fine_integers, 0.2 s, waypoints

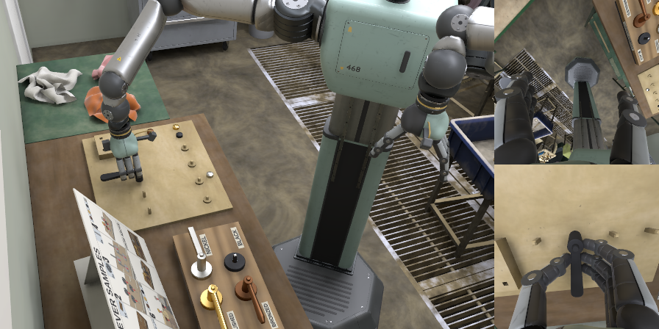R 316 -629 60, 0 8 -100, 78 62 5, 10, tips 0 -16 144, 23 17 147, 0 12 147, -23 13 147. L 395 115 428, 0 0 -100, 0 -100 0, 126, tips 0 76 145, 23 -74 147, 0 -74 147, -23 -74 147. Base. Camera 1307 -10 1160, -71 -18 -68, -31 95 6
31640,-62936,5981,-13453,-27938,-1161,1038,0,-1565,14408,2303,1703,14653,0,1243,14652,-2303,1250,14679,39495,11541,42761,-31398,-5,43,12610,0,7575,14486,2303,-7408,14653,0,-7408,14653,-2303,-7408,14653,0,0,0

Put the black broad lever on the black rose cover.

31870,-62091,8525,-13095,-28134,-1172,0,0,469,13401,2303,498,14234,0,50,14207,-2303,-85,14173,39443,11572,42780,-31411,-5,46,12610,0,7575,14486,2303,-7408,14653,0,-7408,14653,-2303,-7408,14653,-10,-3,1
